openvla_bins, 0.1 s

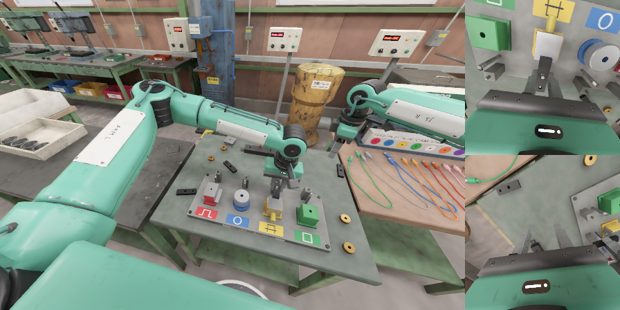R 376 -20 582, -1 72 69, -50 60 -63, 51. L 158 116 555, 0 73 69, -97 -16 18, 22. Base. Camera 559, 0 -73 -69

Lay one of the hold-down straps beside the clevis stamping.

128 128 128 128 128 128 119 127 128 128 128 128 128 0 128 128 128
